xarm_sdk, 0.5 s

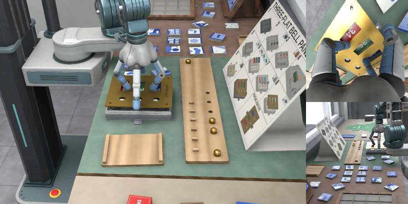R 329 -237 67, 0 0 -100, 100 1 0, 59, tips 0 -38 156, 98 0 156, 0 39 157, -110 0 150. Base. Camera 457 -1209 725, -7 80 -59, 100 7 -3
arm.set_servo_cartesian([329.1, -237.0, 66.9, 179.9, 0.1, 90.3])
arm.set_gripper_position(310)
arm.move_thumb(0.0, -38.2, 156.0)
arm.move_index(98.4, 0.0, 155.6)
arm.move_middle(0.0, 39.4, 156.8)
arm.move_ring(-109.9, 0.0, 149.7)
base.move(0.0, 0.0, 0.0)

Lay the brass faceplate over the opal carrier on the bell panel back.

arm.set_servo_cartesian([328.1, -237.2, 59.2, 179.9, 0.8, 90.3])
arm.set_gripper_position(233)
arm.move_thumb(0.0, 0.8, 134.9)
arm.move_index(98.0, 0.0, 155.8)
arm.move_middle(0.0, -16.7, 116.8)
arm.move_ring(-110.5, 0.0, 149.5)
base.move(-0.1, 0.0, 0.0)
